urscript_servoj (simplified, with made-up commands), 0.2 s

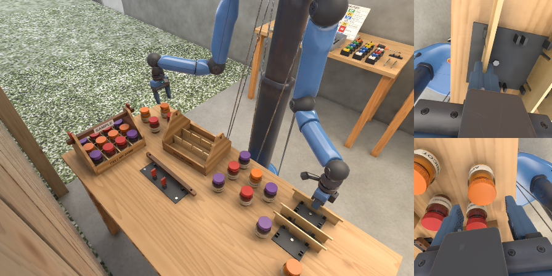R joints 47 0 100 7 -108 44, 322 -438 949, 0 18 -98, -100 -1 0, 68. L joints 53 -1 87 0 -87 37, 291 492 870, 0 0 -100, 100 0 0, 4. Torso joints 845. Base. Camera 996 540 1759, -53 -50 -69, -69 72 1
right: servoj([0.8269, 0.0008, 1.7511, 0.1269, -1.8808, 0.7650])
right: rq_move(72)
left: servoj([0.9212, -0.0096, 1.5257, 0.0022, -1.5188, 0.6531])
left: rq_move(244)
set_torso([0.845])
set_base([0.000, 0.000, 0.0000])

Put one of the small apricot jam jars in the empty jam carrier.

left: servoj([0.9212, -0.0102, 1.5296, 0.0024, -1.5216, 0.6528])
left: rq_move(255)
